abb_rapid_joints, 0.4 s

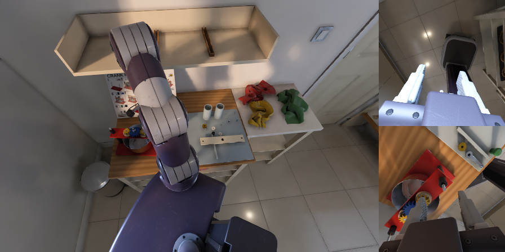R joints 41 19 25 111 5 30 59, 302 -385 244, -5 10 -99, -97 23 7, 58. L joints 17 -10 33 133 0 25 -17, 260 249 293, 0 0 -100, 0 -100 0, 60. Torso joints 834. Base. Head -67 58. Camera -32 -64 896, 21 -48 -85, -92 -40 0
T_ROB_R: MoveAbsJ [40.7,19.2,24.7,111.4,4.8,30.5,58.6], vmax, fine, tool0;
T_ROB_R: g_MoveTo 58.4;
T_ROB_L: MoveAbsJ [17.0,-10.2,32.5,132.9,0.1,24.9,-17.1], vmax, fine, tool0;
T_ROB_L: g_MoveTo 60.0;
Set_torso [834.2];
Set_base [0.0,0.0,0.0];
Set_head [-66.5,58.0];

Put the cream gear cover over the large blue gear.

T_ROB_R: MoveAbsJ [52.3,15.6,26.4,116.2,0.6,27.2,59.4], vmax, fine, tool0;
T_ROB_L: MoveAbsJ [17.0,-10.2,32.5,132.9,0.1,24.9,-17.0], vmax, fine, tool0;
Set_base [0.2,0.0,0.0];
Set_head [-66.4,58.0];
